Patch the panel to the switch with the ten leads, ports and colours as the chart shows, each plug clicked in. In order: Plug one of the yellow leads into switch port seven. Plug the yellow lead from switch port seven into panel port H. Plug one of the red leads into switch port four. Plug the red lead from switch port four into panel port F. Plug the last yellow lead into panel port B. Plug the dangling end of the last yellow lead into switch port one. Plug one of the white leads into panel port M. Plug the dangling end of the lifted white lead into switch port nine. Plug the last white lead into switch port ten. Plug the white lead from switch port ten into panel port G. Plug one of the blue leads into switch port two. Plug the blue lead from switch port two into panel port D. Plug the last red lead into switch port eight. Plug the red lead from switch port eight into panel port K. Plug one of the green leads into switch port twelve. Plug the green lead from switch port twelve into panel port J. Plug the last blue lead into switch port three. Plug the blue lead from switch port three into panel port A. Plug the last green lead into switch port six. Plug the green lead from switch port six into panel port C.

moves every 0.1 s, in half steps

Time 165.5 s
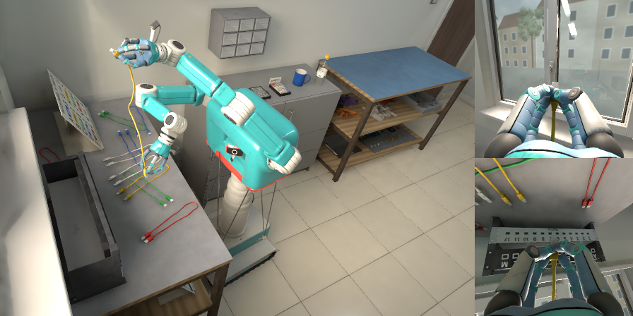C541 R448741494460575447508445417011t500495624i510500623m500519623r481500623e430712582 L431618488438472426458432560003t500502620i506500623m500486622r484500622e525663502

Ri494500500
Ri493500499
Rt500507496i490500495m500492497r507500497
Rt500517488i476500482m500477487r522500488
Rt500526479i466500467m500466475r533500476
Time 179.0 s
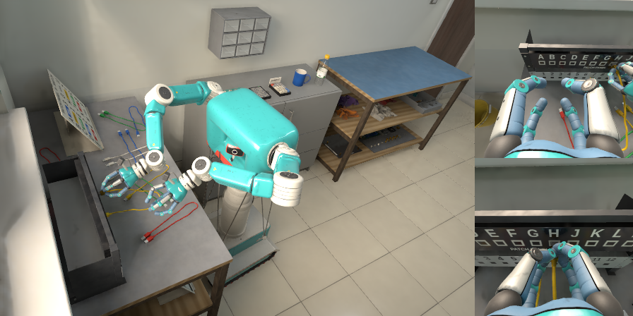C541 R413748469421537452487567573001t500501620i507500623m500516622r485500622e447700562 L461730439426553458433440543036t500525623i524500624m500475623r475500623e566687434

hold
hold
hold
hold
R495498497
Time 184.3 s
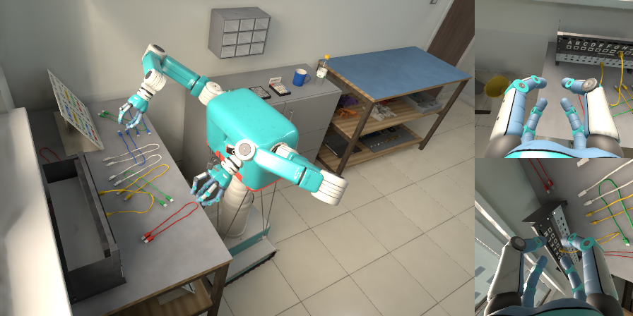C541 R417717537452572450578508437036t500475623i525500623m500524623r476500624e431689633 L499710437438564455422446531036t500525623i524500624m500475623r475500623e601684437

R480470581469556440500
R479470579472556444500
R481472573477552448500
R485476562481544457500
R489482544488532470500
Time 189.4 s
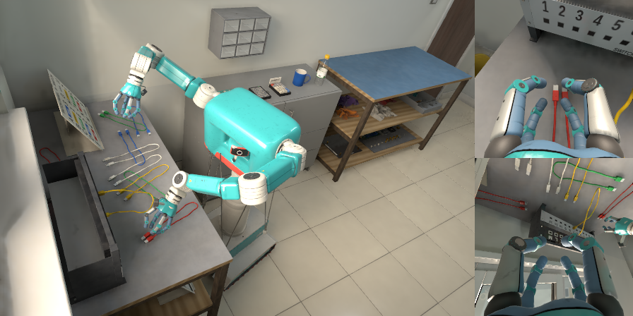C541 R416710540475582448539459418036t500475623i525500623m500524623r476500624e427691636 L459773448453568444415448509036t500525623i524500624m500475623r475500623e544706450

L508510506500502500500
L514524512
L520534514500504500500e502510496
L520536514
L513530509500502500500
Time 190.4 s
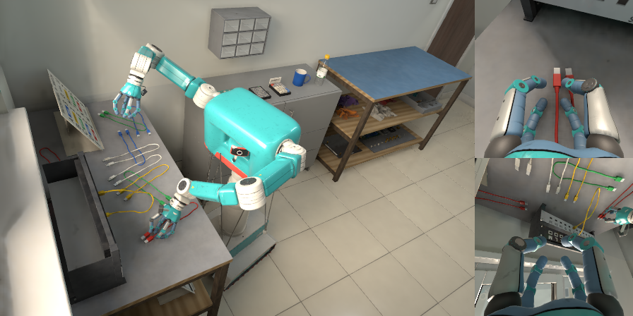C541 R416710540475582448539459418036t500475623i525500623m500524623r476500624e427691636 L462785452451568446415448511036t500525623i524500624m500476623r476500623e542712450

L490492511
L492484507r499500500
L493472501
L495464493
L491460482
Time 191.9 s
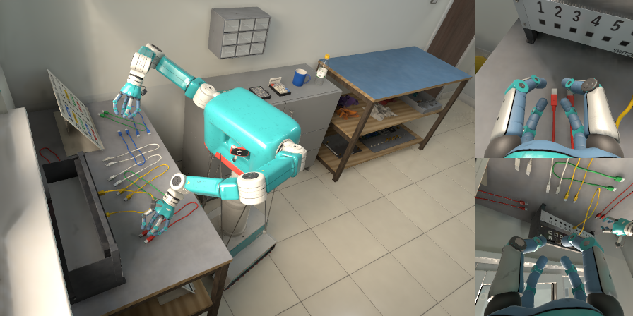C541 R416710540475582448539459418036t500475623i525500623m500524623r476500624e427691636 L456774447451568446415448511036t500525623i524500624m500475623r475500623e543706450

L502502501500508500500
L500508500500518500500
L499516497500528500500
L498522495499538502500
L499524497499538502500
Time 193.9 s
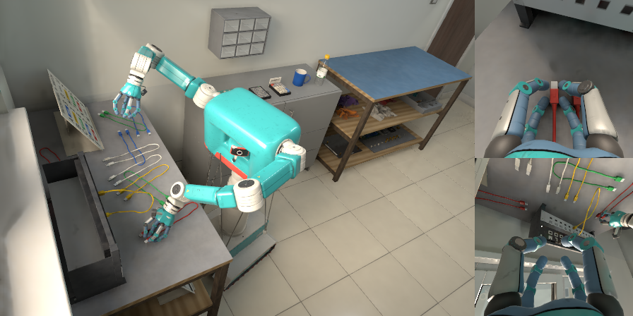C541 R416710540475582448539459418036t500475623i525500623m500524623r476500624e427691636 L457786448451568446415448511024t500519623i518500624m500481623r480500623e541715450

L504504502t500495500i494500500m500504500r505500500
L504504502t500495500i495500500m500499500r499500500
L502504501t500495500i495500500r499500500
L502506501t500495500i494500500
Lt500495500i495500500m500498501
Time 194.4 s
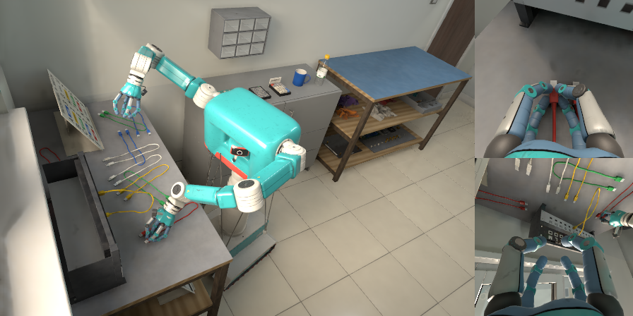C541 R416710540475582448539459418036t500475623i525500623m500524623r476500624e427691636 L457786448451568446415448511015t500511623i511500623m500483622r483500623e542716450

Lt500494500i494500500
Lt500494499i494500499
Lt500497499i497500499m500499501r501500500
Lt500489493i483500489m500514494r515500493
Lt500480484i470500475m500527482r529500481
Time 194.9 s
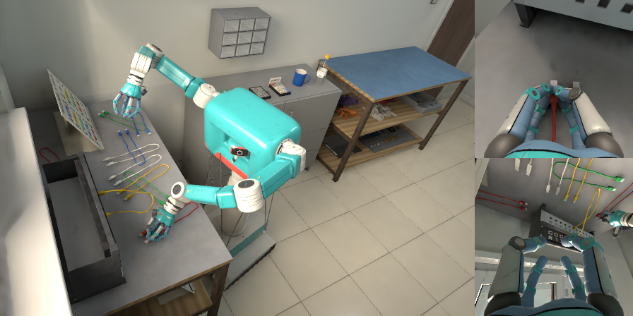C541 R416710540475582448539459418036t500475623i525500623m500524623r476500624e427691636 L457786448451568446415448511009t500506623i508500624m500484622r483500623e542716450

L502504501t500475478i462500463m500535472r536500471
L501500503m500533473r535500472
L503492504t500479482i464500465m500533473
L503480504t500480484
L502458501t500483487i467500470m500530477r533500475
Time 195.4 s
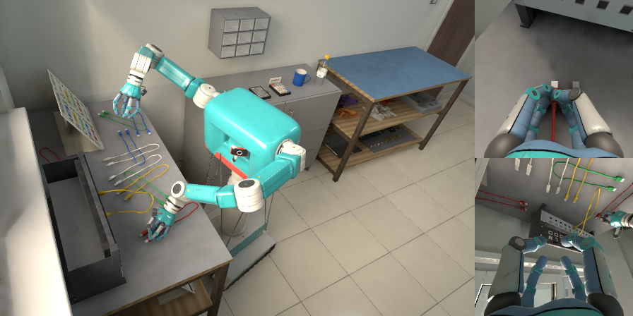C541 R416710540476582448539459418036t500475623i525500623m500524623r476500624e427691636 L457785448451568446415448511002t500501619i506500623m500485622r484500622e542714450

L500444500t500488492i473500479m500524484r526500483
L499450502t500488491
L502464501i473500478
L502478501
hold
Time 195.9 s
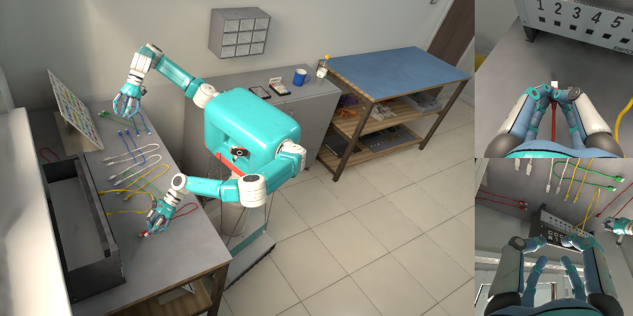C541 R416710540475582448539459418036t500475623i525500623m500524623r476500624e427691636 L457774448451568446415448511003t500501619i506500623m500485622r484500622e544708449

hold
hold
hold
hold
hold
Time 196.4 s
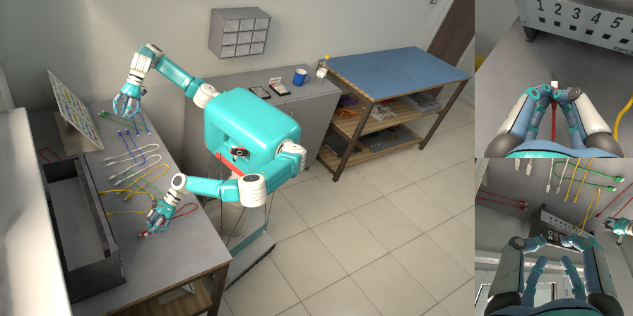C541 R416710540475582448539459418036t500475623i525500623m500524623r476500624e427691636 L457774448451568446415448511003t500501619i506500623m500485622r484500622e544708449

L500498500
hold
hold
hold
L501480503496500503500
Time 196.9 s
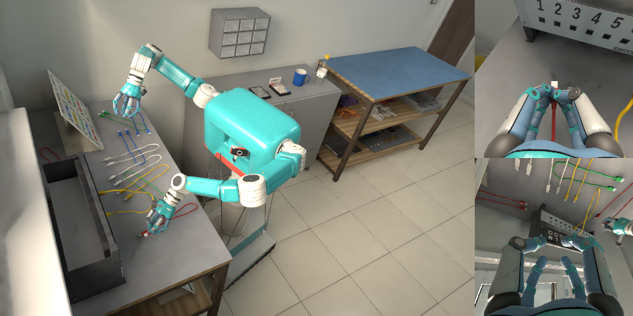C541 R416710540475582448539459418036t500475623i525500623m500524623r476500624e427691636 L457774448451568446415448511003t500501619i506500623m500485622r484500622e544708450

L503460504494500504500
L504428506489498508500
L503400508486496511500
L503380508480496513500
L503372508479496514500
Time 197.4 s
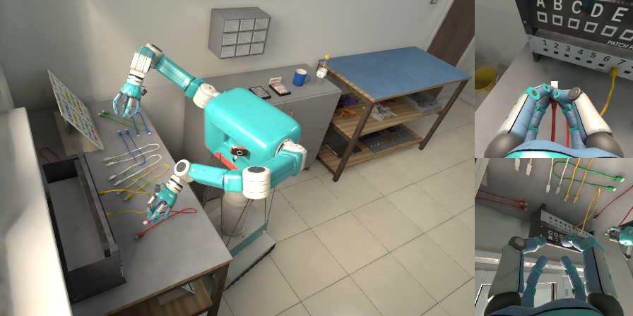C541 R416710540475582448539459418036t500475623i525500623m500524623r476500624e427691636 L457754449447558438419443516003t500501619i506500623m500485622r484500622e546697451

L503370508481494515500e512434521
L502372510479494514500
L502372510480496513500
L503372508480496513500
L504370509479496514500
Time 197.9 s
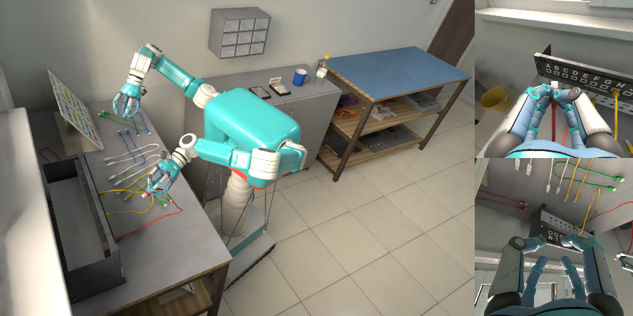C541 R416710540475582448539459418036t500475623i525500623m500524623r476500624e427691636 L457719450444538426426437524003t500501619i506500623m500485622r484500622e550681457

L503372513479496516500
L503370513480496517500
L503372513481496515500
R509498496500502500500 L502370514479496514500e512454535
R521502484497502501500 L503372517479496514500e508456538
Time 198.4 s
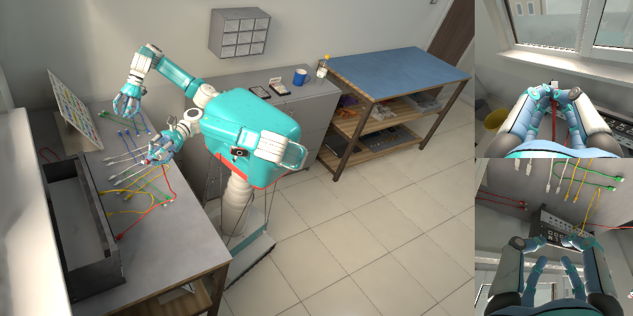C541 R416710539475582448539459417036t500475623i525500623m500524623r476500624e427691636 L457683453443515419435432534003t500501619i506500623m500485622r484500622e553669465

R553510457494504504500 L503374517479496514500e507464535
R582520429493506505500 L503374517481496515500e505468536
R597524417491506504500 L503374517481498515500e504470538
R599522418488506505500 L503374517479498514500
R599522418488508505500 L504372520479496516500
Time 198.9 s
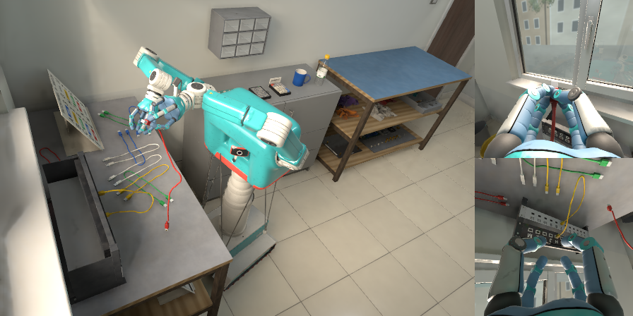C541 R437716521469577444537455418036t500475623i525500623m500524623r476500624e423687616 L458649457445492417443431544003t500501619i506500623m500485622r484500622e554660475

R597522417489508504500 L504376520481496515500
R593520417491506504500e524478376 L503388517482498513500
R580516419491504504500 L504406515483498512500t500486490i471500476m500526482r528500481
R561508423 L504432511489498508500t500484487i468500472m500529478r531500477
R540504428497502501500 L501456507493500505500t500487491i473500479m500524484r526500483
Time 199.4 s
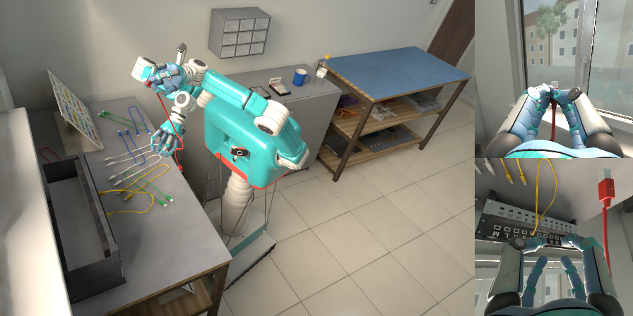C541 R459721499464571440534451420036t500475623i525500623m500524623r476500624e429683584 L458621461450474418449432553003t500501619i506500623m500485622r484500622e552656485

R523500445 L500480504
R515498465
R508496484
Li473500478
L502496501
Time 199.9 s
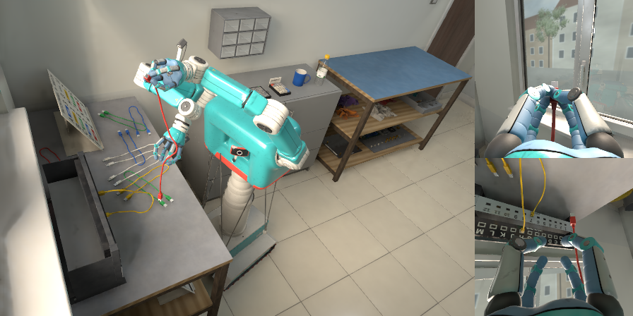C541 R463721490463571440534450420036t500475623i525500623m500524623r476500624e433684575 L458619462449472418450432554003t500501620i506500623m500485622r484500622e551656485

hold
hold
hold
hold
hold
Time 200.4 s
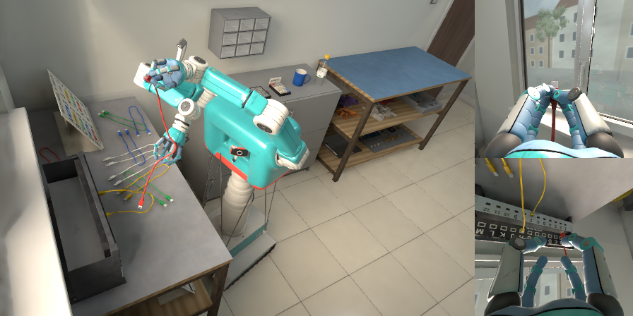C541 R463721490463571440534450420036t500475623i525500623m500524623r476500624e433684575 L458619462449472418450432554003t500501620i506500623m500485622r484500622e551656485

hold
hold
hold
hold
hold
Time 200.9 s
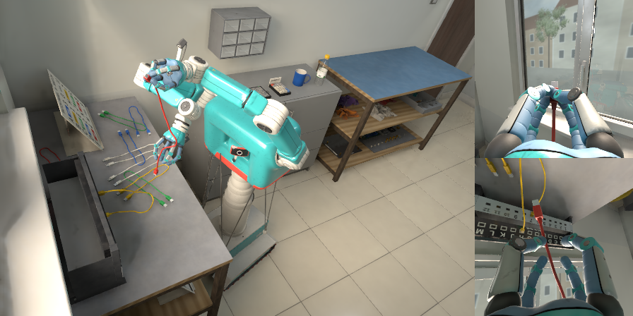C541 R463721490463571440534450420036t500475623i525500623m500524623r476500624e433684576 L458619462449472418450432554003t500501620i506500623m500485622r484500622e551656485

hold
hold
hold
hold
hold
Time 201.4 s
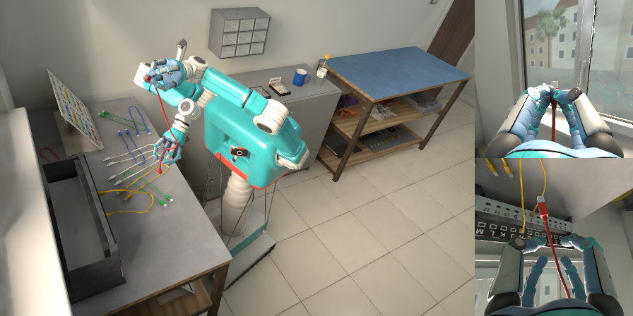C541 R463721490463571440534450420036t500475623i525500623m500524623r476500624e433684576 L458619462449472418450432554003t500501620i506500623m500485622r484500622e551656485

hold
hold
hold
hold
hold
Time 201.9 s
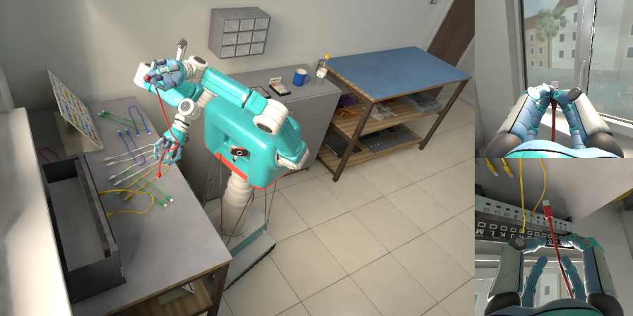C541 R463721490463571440534450420036t500475623i525500623m500524623r476500624e433684576 L458619462449472418450432554003t500501620i506500623m500485622r484500622e551656485

hold
hold
hold
hold
hold
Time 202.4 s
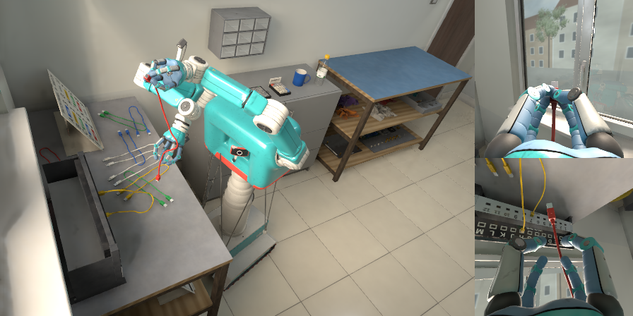C541 R463721490463571440534450420036t500475623i525500623m500524623r476500624e433684576 L458619462449472418450432554003t500501620i506500623m500485622r484500622e551656485

hold
hold
hold
hold
hold
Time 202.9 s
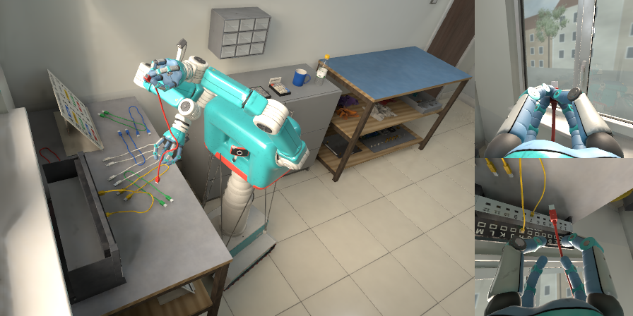C541 R463721490463571440534450420036t500475623i525500623m500524623r476500624e433684576 L458619462449472418450432554003t500501620i506500623m500485622r484500622e551656485

hold
hold
hold
hold
hold
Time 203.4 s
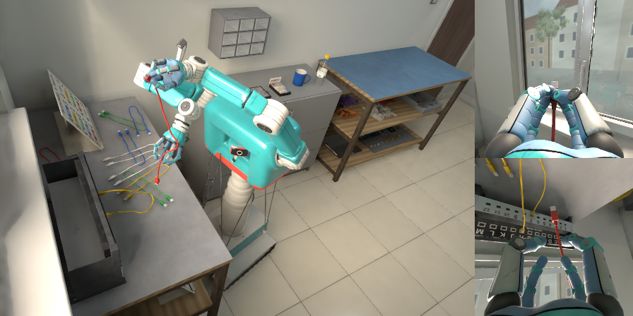C541 R463721490463571440534450420036t500475623i525500623m500524623r476500624e433684576 L458619462449472418450432554003t500501620i506500623m500485622r484500622e551656485

hold
hold
hold
hold
hold
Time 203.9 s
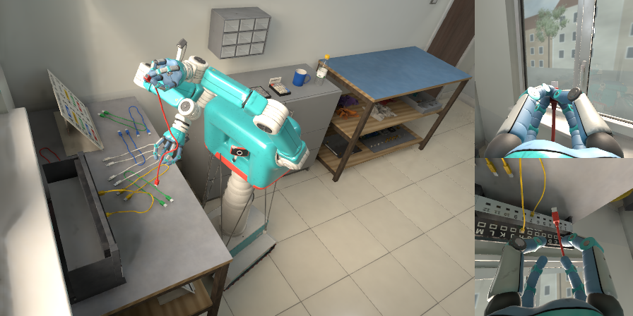C541 R463721490463571440534450420036t500475623i525500623m500524623r476500624e433684576 L458619462449472418450432554003t500501620i506500623m500485622r484500622e551656485

hold
hold
hold
hold
hold
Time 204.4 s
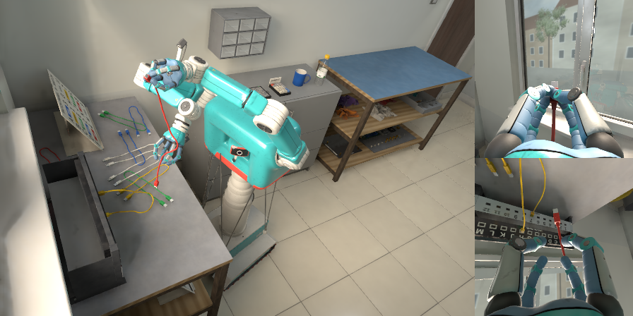C541 R463721490463571440534450420036t500475623i525500623m500524623r476500624e433684576 L458619462449472418450432554003t500501620i506500623m500485622r484500622e551656485

hold
hold
hold
hold
hold
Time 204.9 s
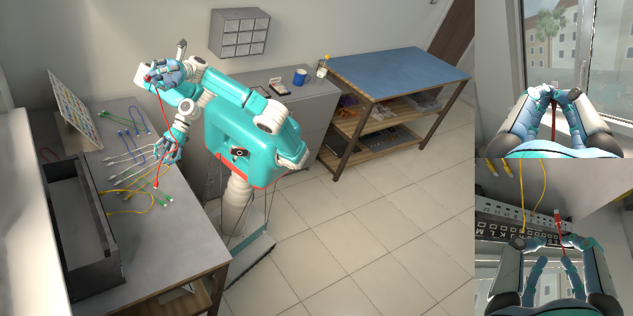C541 R463721490463571440534450420036t500475623i525500623m500524623r476500624e433684576 L458619462449472418450432554003t500501620i506500623m500485622r484500622e551656485

hold
hold
hold
hold
hold
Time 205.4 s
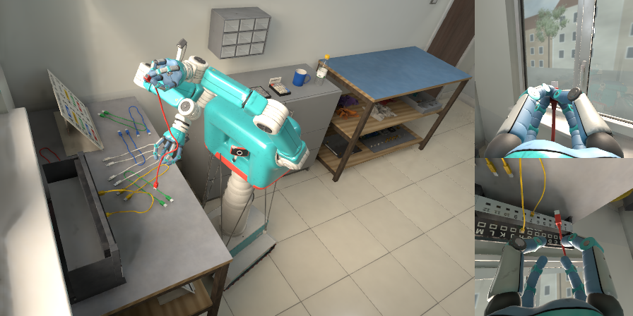C541 R463721490463571440534450420036t500475623i525500623m500524623r476500624e433684576 L458619462449472418450432554003t500501620i506500623m500485622r484500622e551656485

hold
hold
hold
hold
hold
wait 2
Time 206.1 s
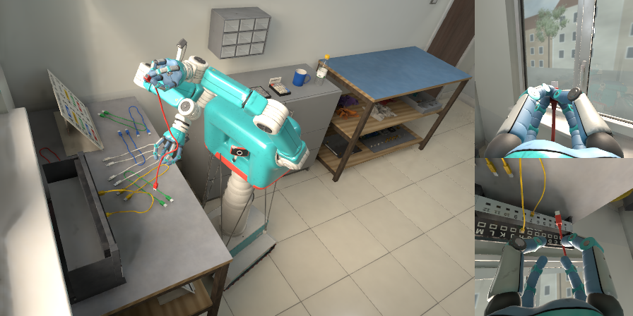C541 R463721490463571440534450420036t500475623i525500623m500524623r476500624e433684576 L458619462449472418450432554003t500501620i506500623m500485622r484500622e551656485

R502510501502498501500
R503524504505496503500
R506548505509492504500
R510564507511488505500
R509570509513486506500e495524488
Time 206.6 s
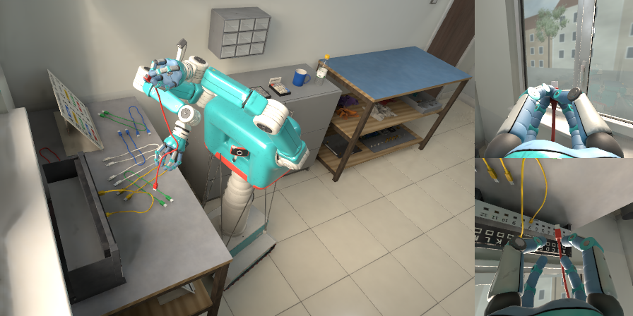C541 R464731491464573442540456420036t500475623i525500623m500524623r476500624e432688574 L458619462449472418450432554003t500501620i506500623m500485622r484500622e551656485

R509564509512488508500
R508544506508492506500
R506528505505494503500
R503512504
hold
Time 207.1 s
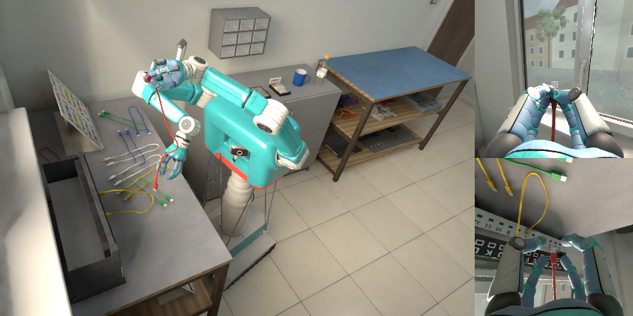C541 R465743492466576445547463420036t500475623i525500623m500524623r476500624e432692571 L458619462449472418450432554003t500501620i506500623m500485622r484500622e551656485

hold
hold
hold
R495496488
R488498474
R484500465502498501500 L502498501
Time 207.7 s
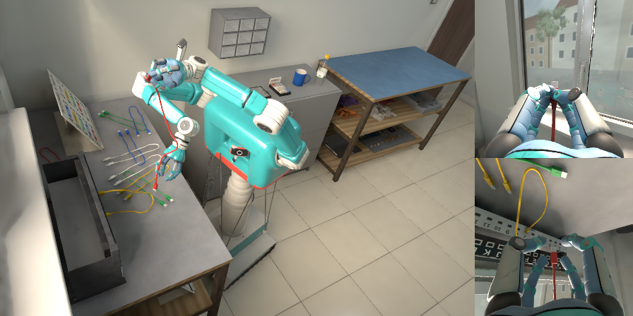C541 R464743489465576445547463420036t500475623i525500623m500524623r476500624e432693570 L458619462449472418450432554003t500501620i506500623m500485622r484500622e551656485

R483498462
R486498466500498500500
R487498471t500505500i496500500m500496500r505500500
R491496478i495500500m500495500r506500500
R495496484500500500500t500505500i495500500m500495500r506500500
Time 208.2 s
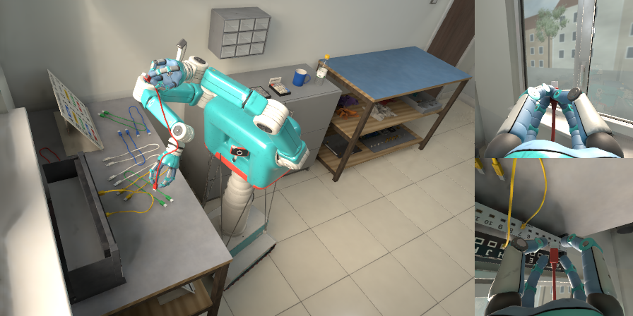C541 R460743480466576445548464420030t500479623i522500623m500522623r479500624e433695567 L458619462449472418450432554003t500501620i506500623m500485622r484500622e551656485

R497494492t500505500i495500500m500495500r506500500
R499494497t500505500i495500500m500495500r506500500
R501494498t500505500i495500500m500495500r506500500
R501494498t500505500i495500500m500499500r501500499
Rt500505500i494500500m500500499
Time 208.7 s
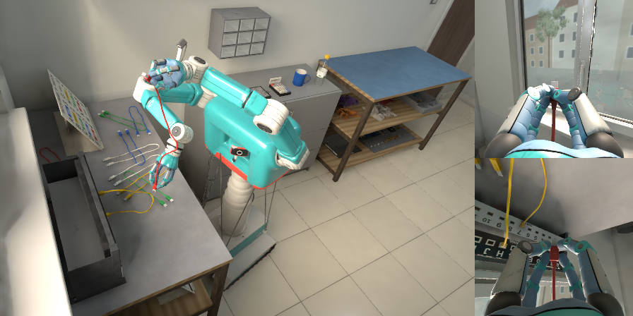C541 R459743479466576445548464420019t500486623i516500623m500518624r484500625e434695566 L458619462449472418450432554003t500501620i506500623m500485622r484500622e551656485

Rt500505500i494500500
Rt500505500i494500500
Rt500505500i494500500
Rt500505500i494500500
Rt500506500i494500500
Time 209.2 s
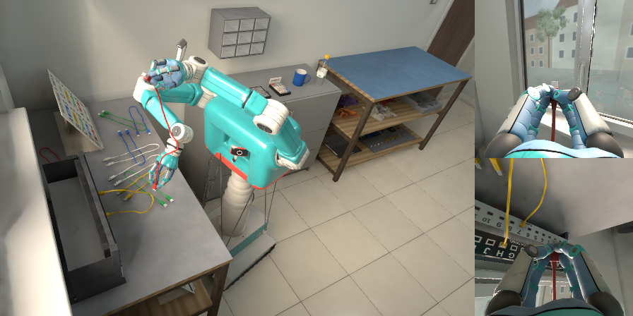C541 R459743479466576445548464420013t500493624i509500624m500519623r483500623e434695566 L458619462449472418450432554003t500501620i506500623m500485622r484500622e551656485

Rt500504497i493500495m500494497r507500497
Rt500503497i494500496m500494498r506500498
Rt500507494i488500491m500488495r512500494 Lm501525483
Rt500517488i475500481m500475485r525500484 Lm501525483
Rt500525479i465500466m500464472r535500471 Lm501525483
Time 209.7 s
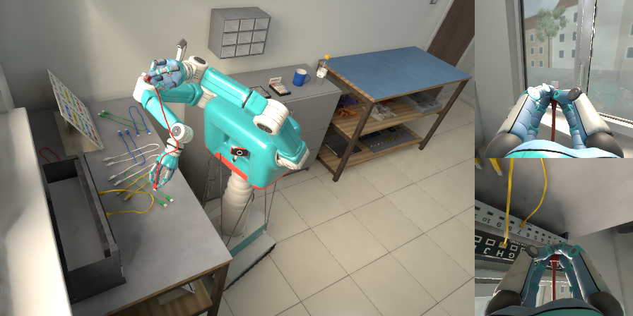C541 R459743479466576445548464420008t500495622i506500623m500517622r486500622e434695566 L458619462449472418450432554002t500501620i506500623m500485622r484500622e551656485

Rr535500471
Lm501525483
Rt500521482 Lm501525483
Rm500464472 Lm501525483
Rt500520483i466500468r533500472 Lm501525483
Rt500512490i475500479m500472481r525500481 Lm501525483
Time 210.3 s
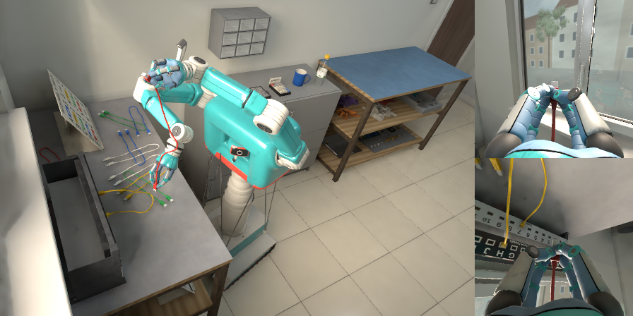C541 R459743479466576445548464420006t500498620i506500622m500517622r487500622e434695566 L458619462449472418450432554002t500501620i506500623m500485622r484500622e551656485

Rt500495499i497500494m500489494r508500495 Lm501525483
Rt500482503i514500501m500503501r493500501 Lm501525483
Rt500482503i515500501m500505501r491500501 Lm501525483
Rm500505501r491500501 Lm501525483
Rm500504500 Lm501525483
